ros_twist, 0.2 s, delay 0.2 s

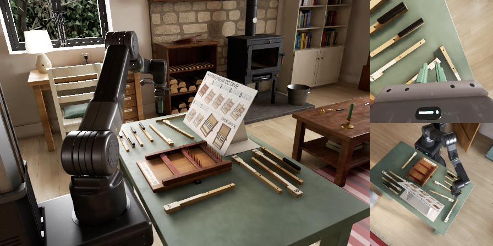R 491 577 90, 1 7 -100, 46 89 7, 19. Base. Camera -6 -685 581, 41 82 -39, 89 -46 -3

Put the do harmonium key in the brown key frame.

twist: {linear: {x: 0.053, y: 0.090, z: -0.039}, angular: {x: -0.16, y: -0.29, z: 0.80}}
gripper: {position: 0.019}
cmd_vel: {linear: {x: 0.000, y: 0.000}, angular: {z: 0.00}}
